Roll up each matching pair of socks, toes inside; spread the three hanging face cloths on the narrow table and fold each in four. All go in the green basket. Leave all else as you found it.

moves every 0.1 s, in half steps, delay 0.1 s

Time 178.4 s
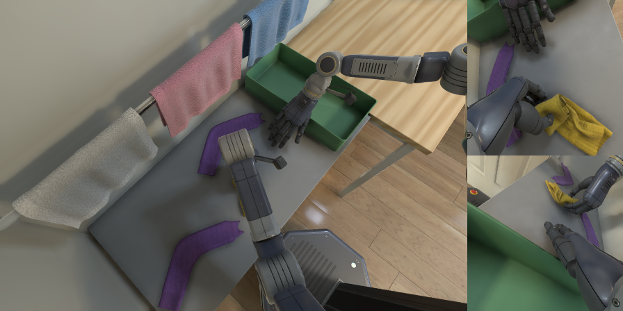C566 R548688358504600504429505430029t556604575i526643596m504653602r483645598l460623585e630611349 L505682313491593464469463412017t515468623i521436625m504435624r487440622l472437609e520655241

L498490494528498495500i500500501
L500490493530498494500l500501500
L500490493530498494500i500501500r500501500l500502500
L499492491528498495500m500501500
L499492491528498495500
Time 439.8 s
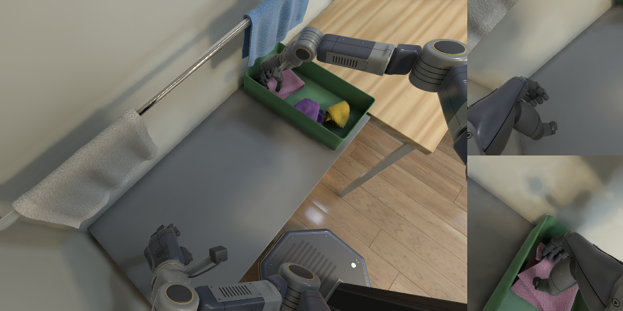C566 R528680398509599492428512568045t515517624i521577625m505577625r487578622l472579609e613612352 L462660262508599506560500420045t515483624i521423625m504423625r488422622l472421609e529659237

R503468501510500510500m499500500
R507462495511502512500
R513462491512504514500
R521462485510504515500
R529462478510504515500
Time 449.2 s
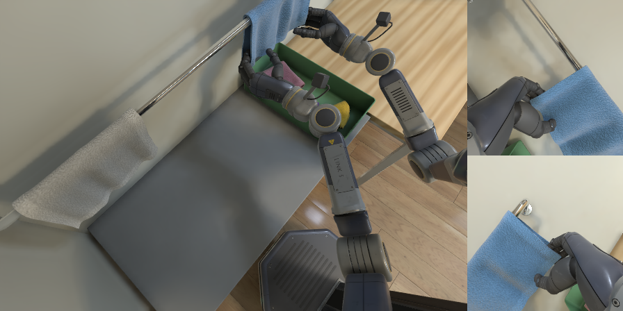C566 R541621400400500506506500600033t515523624i521571625m504572625r488570622l472572609e628656311 L513619372488500599599500512034t515477625i521428625m504428625r488429622l472427610e562641252

R503498501t500504500m500499500r500496500l500496500 L497498495t500496499i500502500m500501500r500505500l500505500
R503496501t500501500i500497500m500497500r500499500l500499500 Lt500497500i500502500m500503500r500503500l500503500
R503496501t500502500i500498500m500499500r500496500l500496500 L497498495t500497500m500501500r500504500l500504500
R503498501t500507499i500496499m500498500l501496500 L497498495t500493499i500503500m500502500l500503500
R503498501t500501500i500499500m500498500l501497500 L497498495t500497500i500504500m500504500
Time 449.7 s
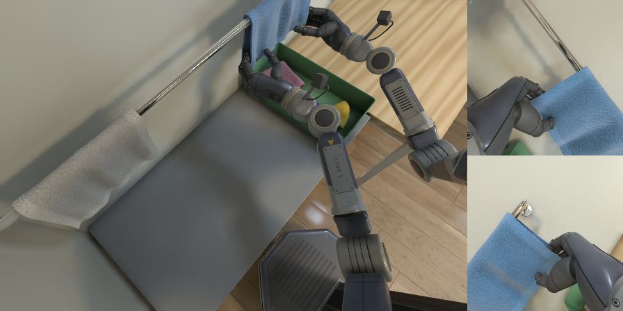C566 R541620401400500506506500600025t516527624i521567625m504569625r488565622l472567609e628656312 L512619372488500599599500512026t515472624i521431625m504431625r488434622l472432610e562642252

R503496501t500503500i500497500r500497500l500497500 L497498495t500496500i500504500m500505500r500504500l500503500
R503496501t499500501m500497501 L497498495i500504500m500505500
R503498501t500503500i500496500m500495500r500496500l500496500 L497498495t500497500i500504500m500505500r500505500l500504500
R503498501t500503500i500496500m500495500 L497498492t500497500i500504500m500504500
Rt500504500i500496500m500494499r500496500l500496500 Lt499496500i500505500m500505500r500504499l501505500
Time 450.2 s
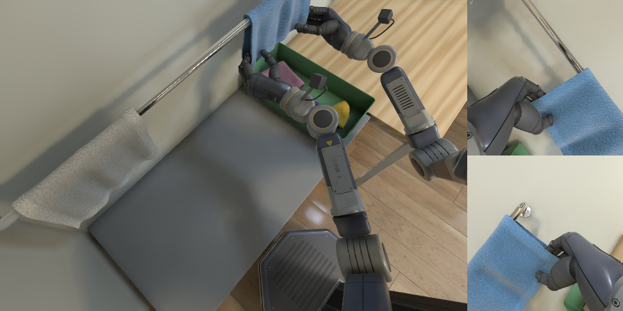C566 R542620402400500506506500600018t515531624i521563625m504564625r488561622l472563609e629656312 L512619371488500599599500512015t516468624i521437625m504438625r488439622l472436610e562642252

R502498499t500503500i500495500m500495500r500497500 L498498494i500505500m500504500
R502498499t500504500i500495500m500495500r500495500l500494500 Lt500496500i500505500m500505500r500506500l500506500
R503498498t500504500i500495500m500495500r500495500l500494500 L499498496t500496500i500505500m500505500l500506500
Rt500504500i500495500m500495500r500495500l500494500 L499498496t500496500i500505500m500505500r500505500l500506500
Rt500504500i500495500m500495500r500495500l500494500 Lt500496500i500505500m500505500r500506500l500506500
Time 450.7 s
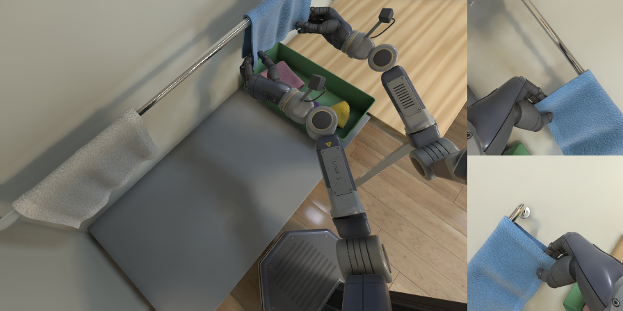C566 R543620402400500506506500600005t515536624i521556625m504556625r487555622l472556610e629655312 L511619371488500599599500512003t515463624i521444626m504445625r488446622l472444610e562642252

Rt500504500i500494500m500495500r500495500l500494500 Lt500495500i500506500m500506500r500505500l500506500
Rt500506500i500494499m500494500r500494500 Lt500494500i500506499m500506500r500505500
R501498497t500507499i500493498m500494499 L499498496t500496499i500506498m500504499
Rt500508498m500497499 Lt501487496i499507497m500505497
Rt501516495i499490496m501495497 Lt501480493i499511496m501507496
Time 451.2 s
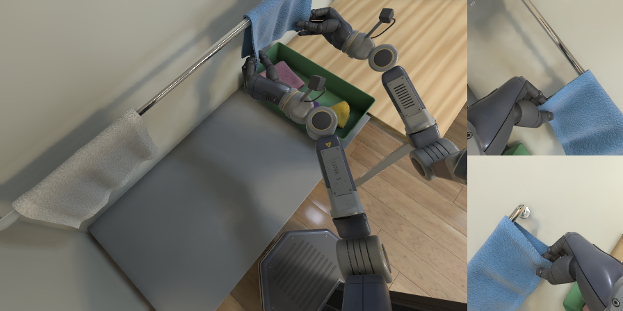C566 R543620402400500506506500600002t515535626i522553626m503551627r487547622l472549610e629655312 L511619371488500599599500512001t515464626i522448626m504448627r488452622l472451610e562642251

R501496497t501522492i498486495m501493496 Lt502476492i498512496m501508496
Rt501523491
hold
Lt502477491i500513495
hold
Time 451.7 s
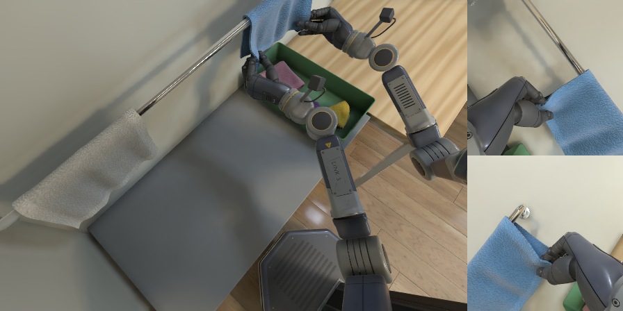C566 R543620403400500506506500600001t515536626i522552626m503551626r487547622l472549610e629655313 L511619371488500599599500512000t515462626i520448626m504449627r488453622l472451610e562642251

hold
hold
hold
L499498496
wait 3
R503496493499500498500 L504496492499500498500
R507494488497500495500 L508496487495500496500
